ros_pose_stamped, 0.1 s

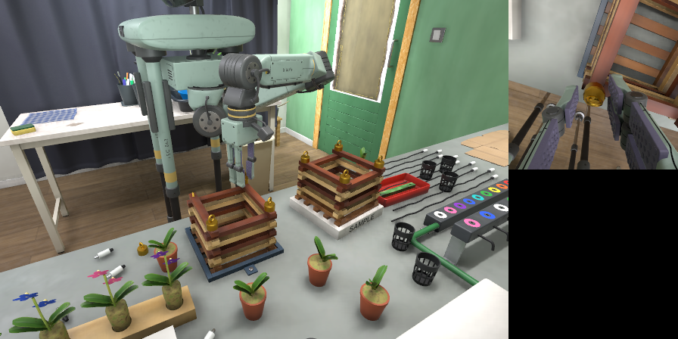R 539 -34 138, 0 0 -100, 32 -95 0, 32. Base. Camera 1097 -297 471, -79 41 -46, 47 88 -1
pose: {position: {x: 0.5390, y: -0.0342, z: 0.1380}, orientation: {x: 0.987, y: 0.161, z: -0.001, w: 0.001}}
gripper: {position: 0.0323}
base: {forward: 0.0000, left: 0.0000, turn_left: 0.000}

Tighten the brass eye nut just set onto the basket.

pose: {position: {x: 0.5390, y: -0.0342, z: 0.1380}, orientation: {x: 0.908, y: 0.419, z: 0.000, w: 0.001}}
